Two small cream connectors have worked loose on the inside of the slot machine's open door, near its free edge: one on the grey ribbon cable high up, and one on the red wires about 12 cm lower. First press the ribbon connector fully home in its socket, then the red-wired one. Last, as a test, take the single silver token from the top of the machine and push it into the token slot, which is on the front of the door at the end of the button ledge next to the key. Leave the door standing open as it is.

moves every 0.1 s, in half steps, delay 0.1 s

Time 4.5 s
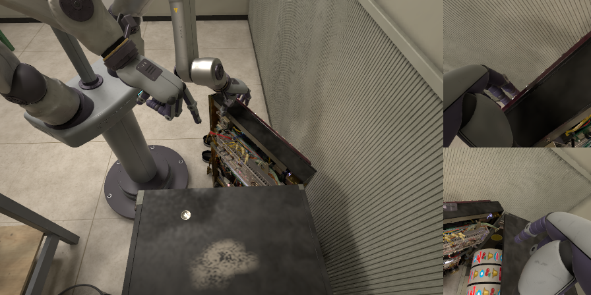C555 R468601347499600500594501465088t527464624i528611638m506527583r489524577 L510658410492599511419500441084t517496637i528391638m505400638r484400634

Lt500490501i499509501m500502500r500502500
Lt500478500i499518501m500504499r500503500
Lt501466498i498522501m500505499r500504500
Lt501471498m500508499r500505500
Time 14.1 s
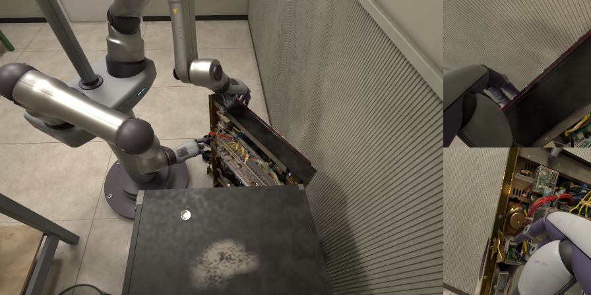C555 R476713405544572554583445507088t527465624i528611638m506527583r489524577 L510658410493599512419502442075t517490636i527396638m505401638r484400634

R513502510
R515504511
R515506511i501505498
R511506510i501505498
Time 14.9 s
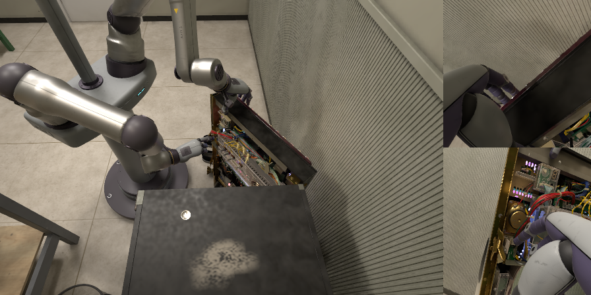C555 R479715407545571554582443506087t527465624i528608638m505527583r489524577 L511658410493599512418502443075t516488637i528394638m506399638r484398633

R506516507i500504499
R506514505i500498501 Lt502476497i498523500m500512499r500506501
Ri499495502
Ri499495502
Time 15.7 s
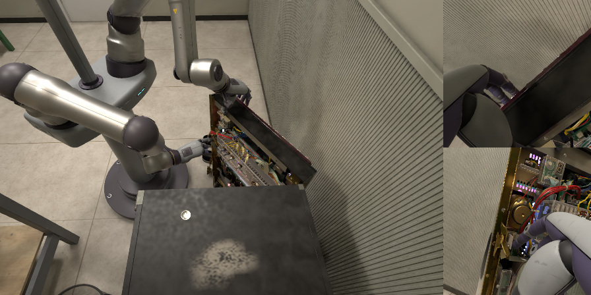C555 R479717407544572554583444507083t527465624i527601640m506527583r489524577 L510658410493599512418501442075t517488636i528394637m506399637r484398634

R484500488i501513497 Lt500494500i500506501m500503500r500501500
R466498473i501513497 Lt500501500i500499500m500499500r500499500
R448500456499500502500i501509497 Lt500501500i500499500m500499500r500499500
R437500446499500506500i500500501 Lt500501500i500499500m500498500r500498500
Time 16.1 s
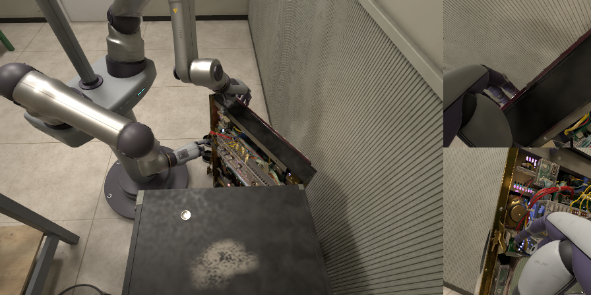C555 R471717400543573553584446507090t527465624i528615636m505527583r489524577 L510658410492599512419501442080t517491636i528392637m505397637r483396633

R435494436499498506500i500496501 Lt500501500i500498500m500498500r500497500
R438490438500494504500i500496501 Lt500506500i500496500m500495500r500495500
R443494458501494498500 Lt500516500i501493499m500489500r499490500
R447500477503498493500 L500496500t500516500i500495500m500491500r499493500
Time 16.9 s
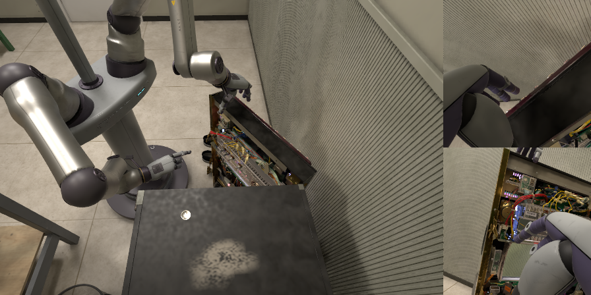C555 R452715389543571556582444508088t527465624i528610638m505527583r489524577 L510647410492599511419500441101t517507637i528389638m506389637r483389633

Ri500501500 L501416503500498500500i500503500
R500500500 L499416502
Ri500503499 L499414502
Ri500503499 L500416500
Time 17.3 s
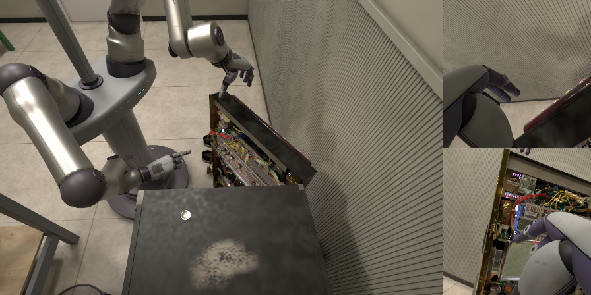C555 R452716389543571556582444508089t527465624i528612638m506527583r489524577 L510630410492599511420500441100t517506637i528391638m505390637r483390633

Ri500503499 L500416500
L500416500
L500416500
L500418500
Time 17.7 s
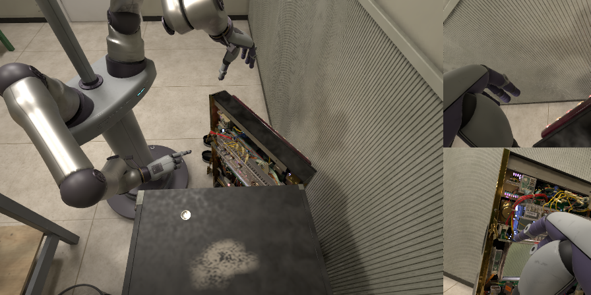C555 R452715389543571556583444508090t527465624i528615637m506527583r489524577 L510611410492599511420500441100t517506637i528391638m506390637r483390633

L500432500
L502446501
L500462500
L499474497
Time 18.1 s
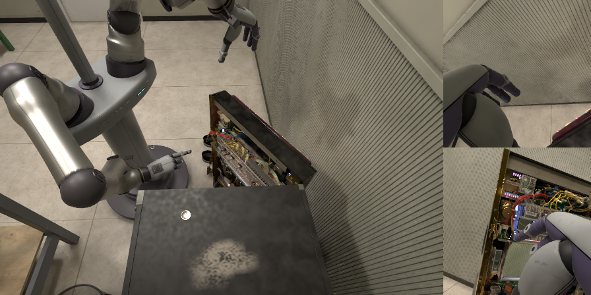C555 R452715389543571556583444508090t527465624i528615637m505527583r489524577 L510598410492599511420500441100t517506637i528391638m506390637r483390633

L501488498
hold
hold
L500500500
Lt513507499i500503500m500492500r500495500
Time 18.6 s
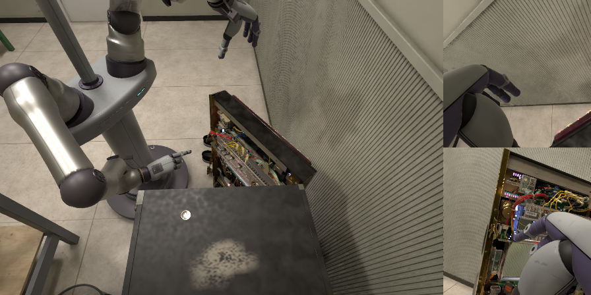C555 R452715389543571556583444508090t527465624i528615637m506527583r489524577 L510597410492599511420500441100t517506637i528391638m506390637r483390633

Li499513502m500487498r499487497
Lt513505499i499513502m500487498r499487496
Lt513502498i499513501m500487496r499487496
Lt513501498i499513500m500487496r499488495
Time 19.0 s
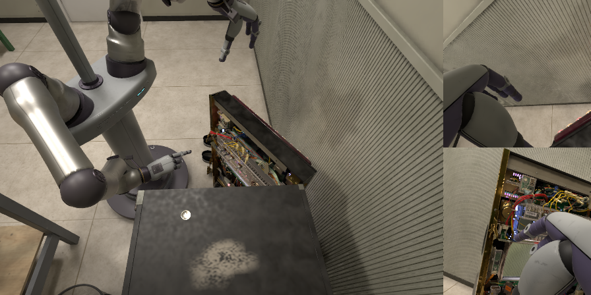C555 R452715389543571556583444508090t527465624i528615637m505527583r489524577 L510597410492599511420500441105t536514635i526406640m505372634r481374629

Lt511501498i499513500m500488496r499488494
Lt507500499i499512500m500491497r499489494
Lt507500499i499511499m500493498r499492496
Lt508500498i499511499m500495498
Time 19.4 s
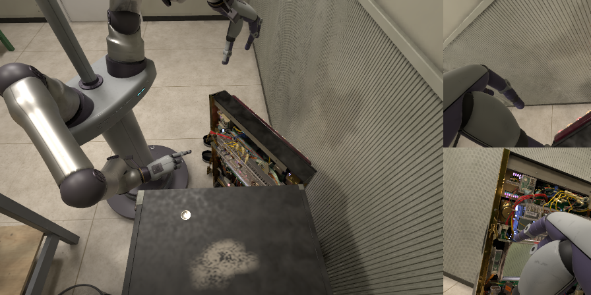C555 R452715389543571556583444508090t527465624i528615637m506527583r489524577 L510597410492599511420500441105t547514633i525422639m506360631r480360623

Lt512500497i499510499m500495499r500496498
Lt512500497i499509499m500495499r500496498
Lt511500497i499510498m500496499r500496498
Lt513499495i499510498m500495498r500496498
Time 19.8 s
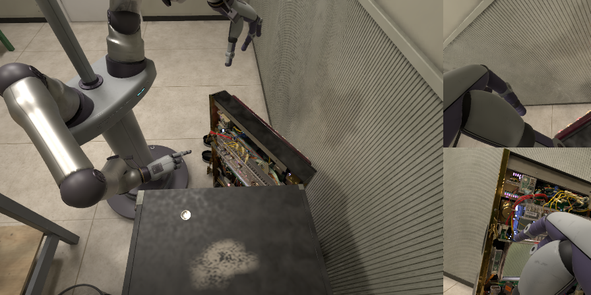C555 R452715389543571556583444508090t527465624i528615637m505527583r489524577 L510597410492599511420500441103t562514629i524435637m505355629r480356620

Lt514498494i499510497m500495497r500496498
L499502497499502502500t512498495i499509497m500495498
L499510488498506504500t509499496i499509497m500496498
L498522475496512505500t509499496m500497499
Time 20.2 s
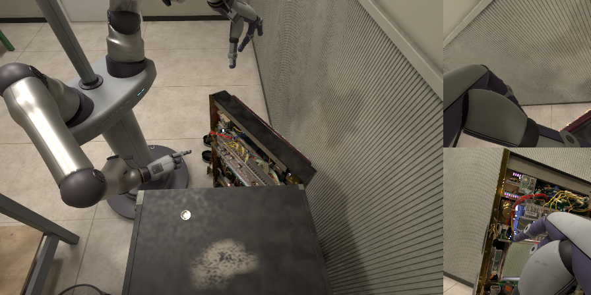C555 R452715389543571556583444508090t527465624i528615637m505527583r489524577 L510598409491599511418499442099t576512623i523445634m505349627r479352619

L496532461494518508500t510498494i500503499m500497498
L494540446490526511500t511498493
L491548434487532514500t510498493
L486556425484536515500t508498495
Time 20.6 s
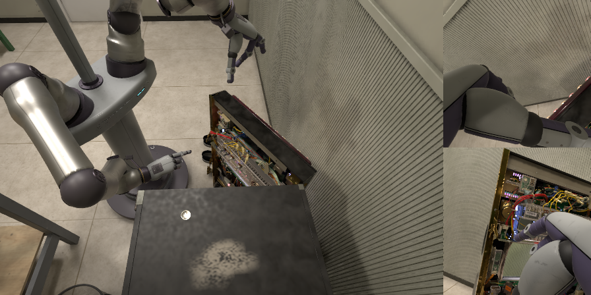C555 R452716389543571556583444508090t527465624i528615637m505527583r489524577 L508608396483598506408486462096t590509614i523448633m506346625r479352619

L483562415482540516500t508497495
L476566405480546515500t508497494
L471568396475550515500t509497493
L465568391472554513500t509498492
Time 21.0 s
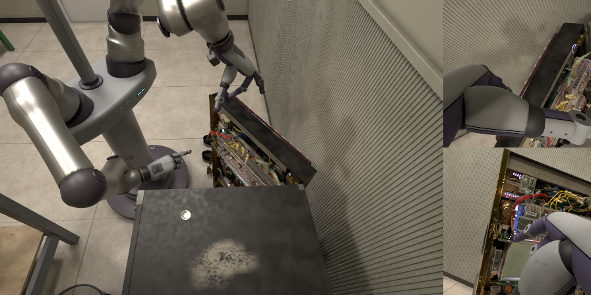C555 R452716389543571556583444508090t527465624i528615637m505527583r489524577 L501623374472596499404472500092t601506606i523448633m506346625r479352619

L460566386469556510500t508498493
L454560386466554506500t509496491
L452556387463554505500t509496491
L452550391460554501500t508496491
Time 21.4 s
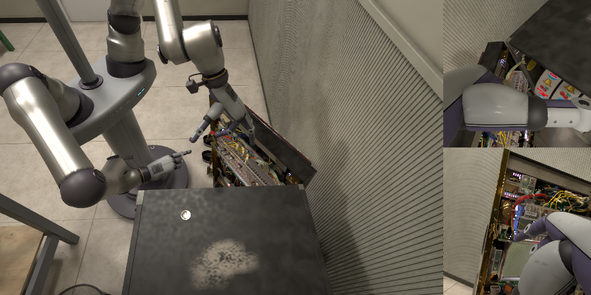C555 R452716389543571556583444508090t527465624i528615637m506527583r489524577 L491636349465593489415474546088t612502595i523448633m505346625r479352619

L453544398458550496500t507496491
L453536403458544491500t507495490
L455530408457540489500t506496491
L459522417454536485500t506497491
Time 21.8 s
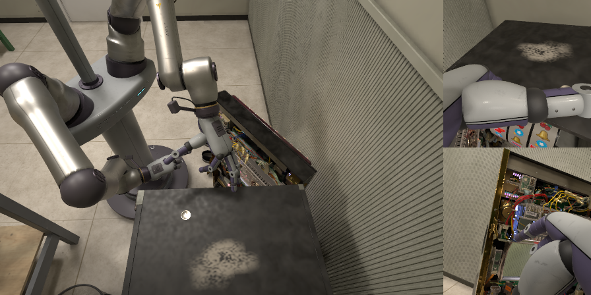C555 R452716389543571556583444508090t527465624i528615637m505527583r489524577 L480644327465589472435499576082t621496583i523448633m505346625r479352619

L468516427456530481500t506496490
L474510437457524480500t506495489
L476508447459520479500t505494489
L481506456462516478500t505495490
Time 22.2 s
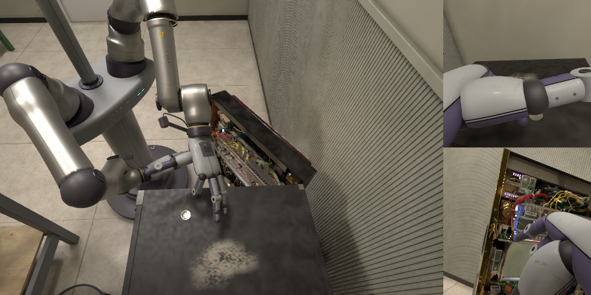C555 R452715389543571556583444508090t527465624i528615637m505527583r489524577 L475645315471583453451529582077t627491572i523448633m506346625r479352619

L486502465464510479500t504496491
L490500473467506480500t503496492
L492500479474504481500t504494489
L496498485477502483500t503495490
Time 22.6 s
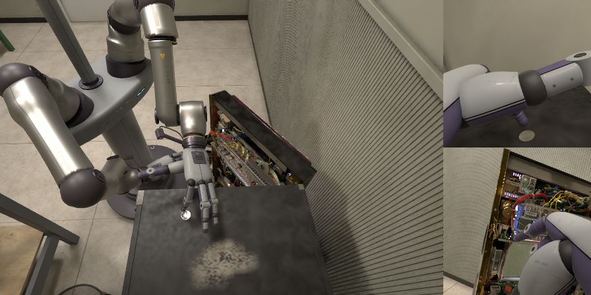C555 R452715389543571556583444508090t527465624i528615637m506527583r489524577 L473645307481574435463555574071t632485560i523448633m506346625r479352619

L496498489480500486500t502496491
L499498493484498488500t502495490
L500500496488498492500
L499500497494500495500t501498496
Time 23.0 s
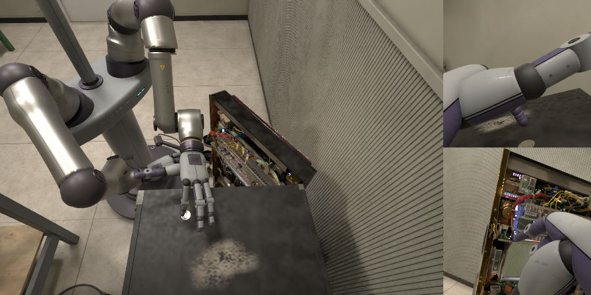C555 R452715389543571556583444508090t527465624i528615637m505527583r489524577 L473644305488567426468567566065t635479547i523448633m505346625r479352619

hold
hold
hold
L502506501m500500501r500499499
L504512502
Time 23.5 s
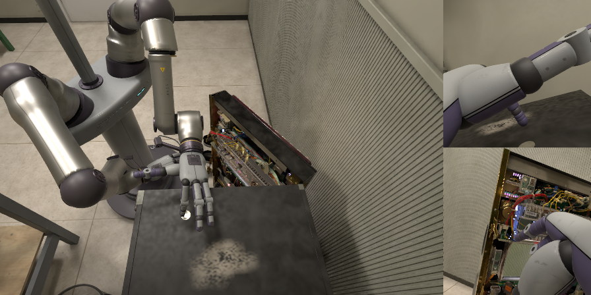C555 R452715389543571556583444508090t527465624i528615637m505527583r489524577 L473645305488566426469568566065t636479546i523448633m505346625r479352619

L504520502
L504522502
L504518500m500499499
L502512501
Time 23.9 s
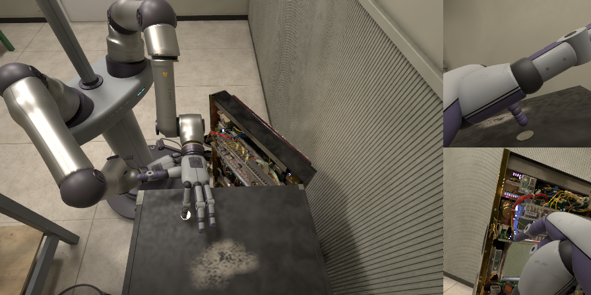C555 R452715389543571556583444508090t527465624i528615637m506527583r489524577 L474649305488566426469568566065t636478546i523448633m505346625r479351618

L500510500
L498508499
L500508500m500501500
L500506500
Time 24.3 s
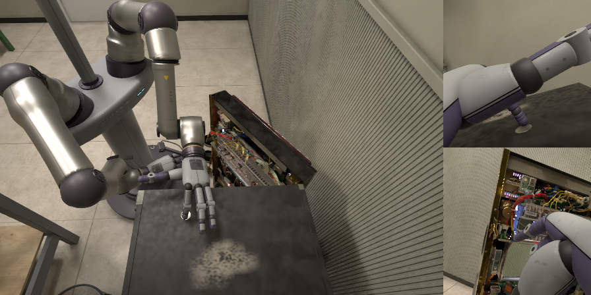C555 R452715389543571556583444508090t527465624i528615637m505527583r489524577 L474651305488566426469568566065t636478546i523448633m505345625r479351618

L501504503
L498502508
L499502515
L500500520m500500501
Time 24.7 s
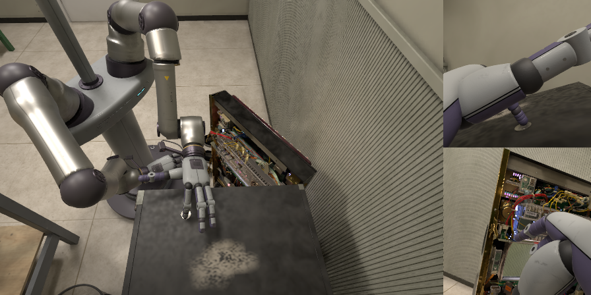C555 R452715389543571556583444508090t527465624i528615637m505527583r489524577 L474651307488566426469568566065t636478546i523447634m506346625r479351618

L500500524
L499502530
L498502532m500500499
L499500530m500499499
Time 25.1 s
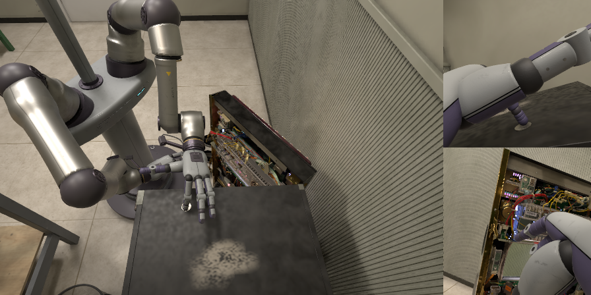C555 R452715389543571556582444508090t527465624i528615637m506527583r489524577 L474651314488566426469568566065t636478546i523447634m506346625r479351618

L499500530m500500499
L500500529
L501500522
L499502515i500501500m500501501
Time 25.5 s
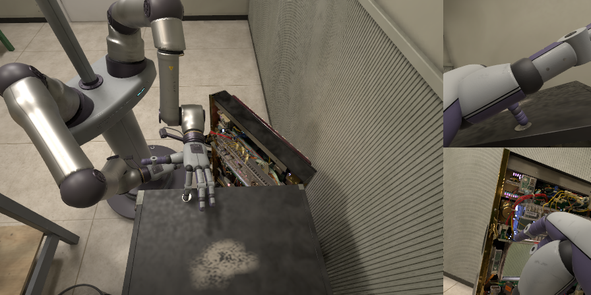C555 R452715389543571556583444508090t527465624i528615637m505527583r489524577 L474651319488566426469568566065t636478546i523447634m505346624r479351618

hold
hold
hold
L500496500m500499500r500501501
L500492500502500501500
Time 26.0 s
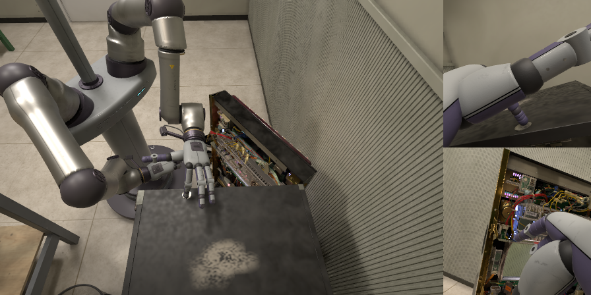C555 R452715389543571556583444508090t527465624i528615637m506527583r489524577 L474651320488566426469568566065t636478546i523447634m505347625r479351618

L500490496513500501500
L499490493520500500500
L498492495513500500500
hold
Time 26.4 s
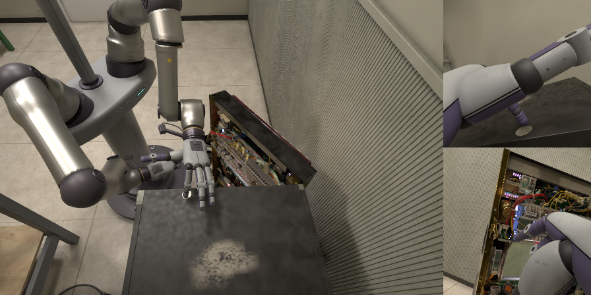C555 R452715389543571556583444508090t527465624i528615637m505527583r489524577 L474649320488573432468562572065t636478546i523448634m506346625r479352619

L500500500502500501500
hold
hold
Lt498505511i500503498
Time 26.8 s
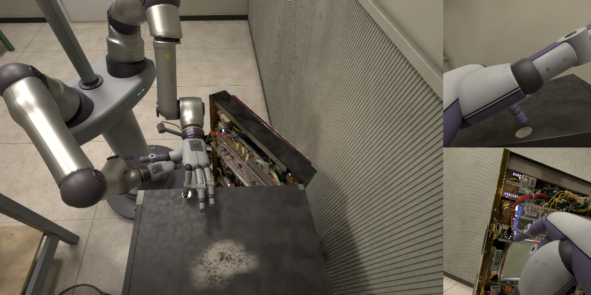C555 R452715389543571556583444508090t527465624i528615637m505527583r489524577 L473649320487573433468561573065t636478546i523448634m505346625r479352619

Lt497507514
Lt496507514i500503498
Lt496506512i500502498
Lt495506514
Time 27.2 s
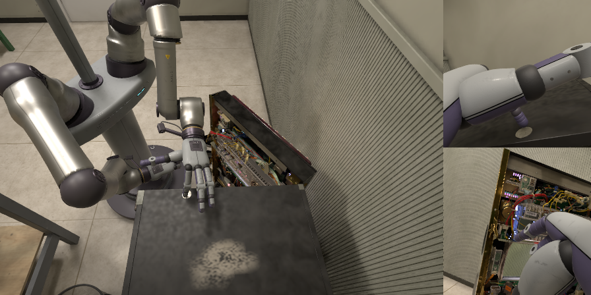C555 R452715389543571556583444508090t527465624i528615637m506527583r489524577 L473649320487573433468561573071t631487563i522452631m506346625r479352619

Lt493507515
Lt494506512
Lt493506511
Lt493506511
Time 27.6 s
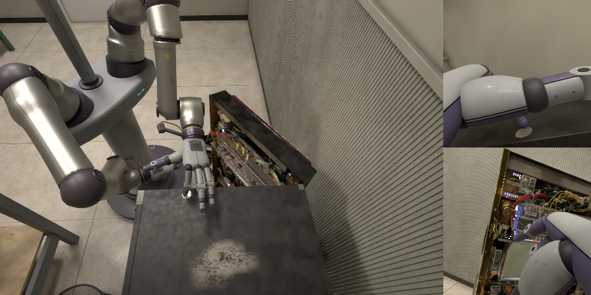C555 R452715389543571556583444508090t527465624i528615637m506527583r489524577 L473649320487573433468561573079t623494580i522452630m505346625r479352619

Lt493505511
Lt493505510
Lt492504510
Lt491504510
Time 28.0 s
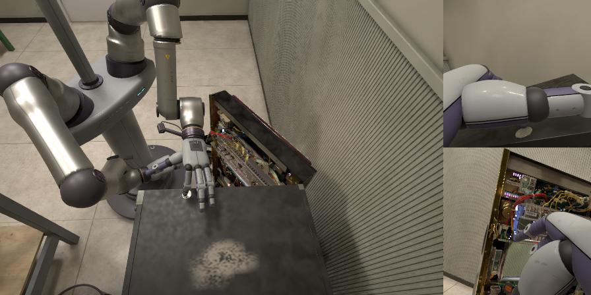C555 R452715389543571556583444508090t527465624i528615637m505527583r489524577 L473649320487573433468561573086t614501593i522452630m505346625r479352619

Lt491504510
Lt492503508
Lt492503507
Lt490503508
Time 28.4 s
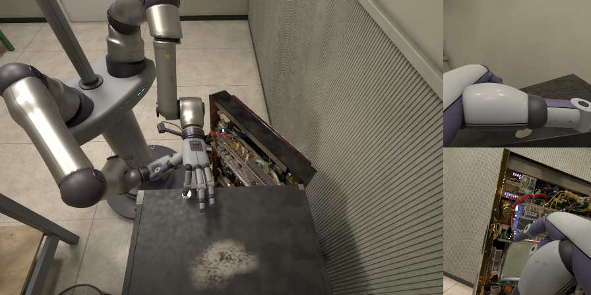C555 R452715389543571556583444508090t527465624i528615637m506527583r489524577 L473649320487573433468561573090t604505604i522452630m506346625r479352619

Lt488504509
Lt487504509
Lt487503509
Lt487502508
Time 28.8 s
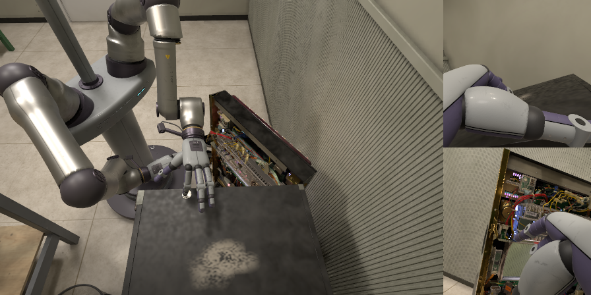C555 R452715389543571556583444508090t527465624i528615637m506527583r489524577 L473649320487573433468561573094t589510615i522452630m505346625r479352619

Lt487502508
Lt486502507
Lt485502507
Lt485502506
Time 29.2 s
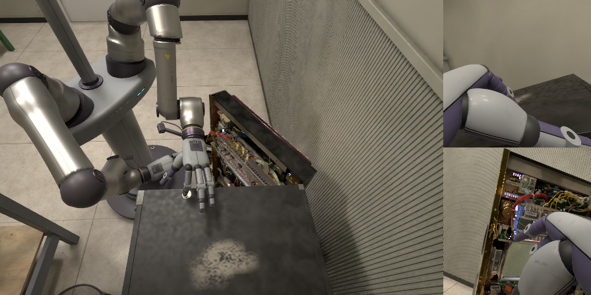C555 R452715389543571556583444508090t527465624i528615637m505527583r489524577 L473649320487573433468561573097t569513626i522452630m506346625r479352619

Lt485501505
Lt487501504
Lt486500504
Lt484500503
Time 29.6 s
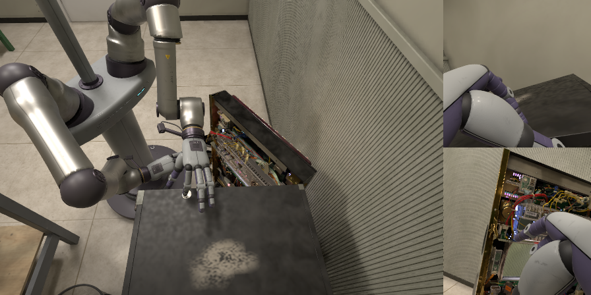C555 R452715389543571556583444508090t527465624i528615637m506527583r489524577 L473649320487573433468561573099t553514631i522452630m505346625r479352619

Lt496500501m500500499r500499499
L500504496t496500501
L501508494t495498501
L500510496t496500501
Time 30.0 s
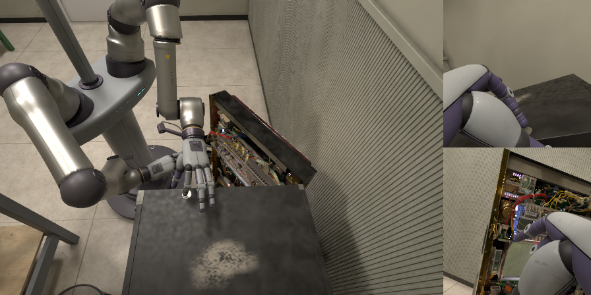C555 R452715389543571556583444508090t527465624i528615637m506527583r489524577 L473650319487573433468561573098t541513634i522452630m505346624r479351618

L500508500t496500501m500501501
Lt495499501
Lt496500501
L499504502t496501500
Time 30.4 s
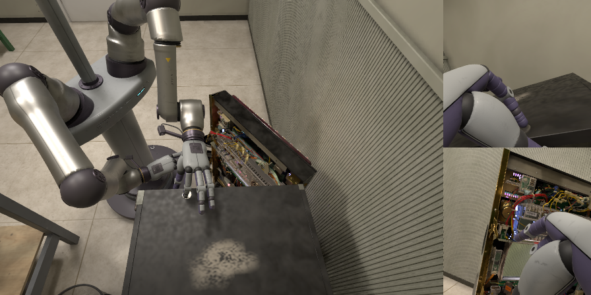C555 R452715389543571556583444508090t527465624i528615637m506527583r489524577 L473651319487573433468561573097t535513635i522451631m505347625r479351618

L500504504t496501500m500499500
L500504509t496500501
L499504511t495499501
L499504513t496500501i500501500
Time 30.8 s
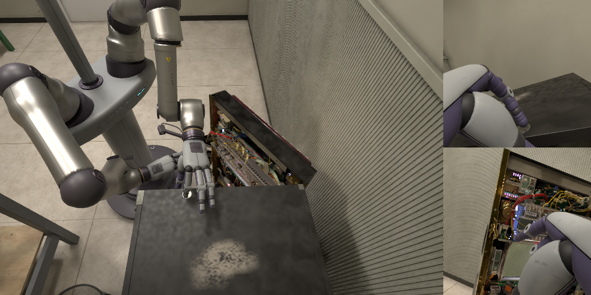C555 R452715389543571556583444508090t527465624i528615637m506527583r489524577 L474651320488573433468561572099t531514635i522450631m506346625r479351618

L500504513t496500500m500500499
L500504513t497500500
L499504511t495500500
L498504508t494499500
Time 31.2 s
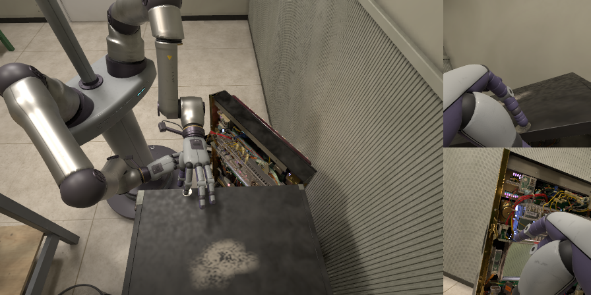C555 R452715389543571556583444508090t527465624i528615637m506527583r489524577 L474651323487573433468561572099t526513636i522449632m506346624r479351618

L499504506i500501499m500501501
Lt496498501
Lt496497501
hold
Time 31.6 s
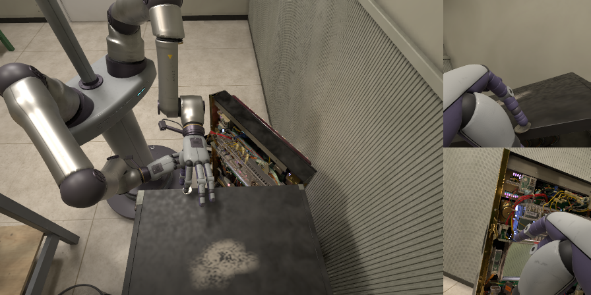C555 R452715389543571556583444508090t527465624i528615637m506527583r489524577 L473651324487573433468561572097t520512636i523449632m505346625r479351618

Lt497500500m500499500
hold
L499504502t499502500
L500504504
hold
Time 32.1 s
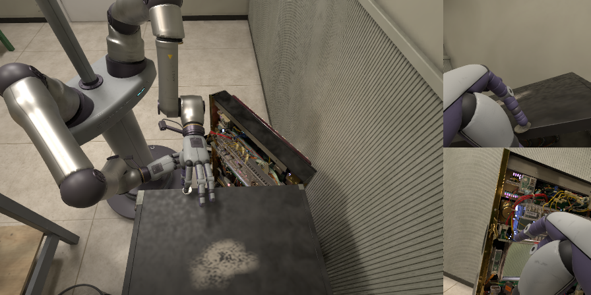C555 R452715389543571556583444508090t527465624i528615637m505527583r489524577 L473651324487573433468561572098t517511636i523448632m506345625r479351618

L500502504m500500499
L500502504t500501500i500501500
L500502504
hold
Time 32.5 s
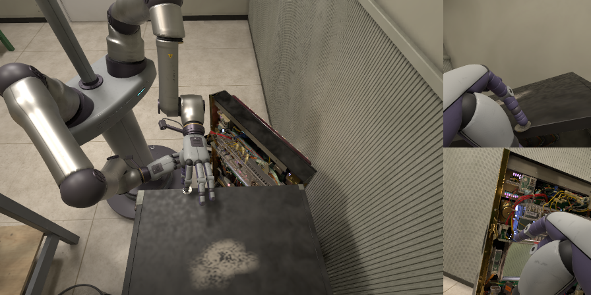C555 R452715389543571556583444508090t527465624i528615637m505527583r489524577 L473651325487573433468561573098t517512636i523448633m506346624r479351618

Lm500501501
Lt500499500
hold
Lt500501500i500501499m500499500r500501501
L501500498t500501500
L500498496
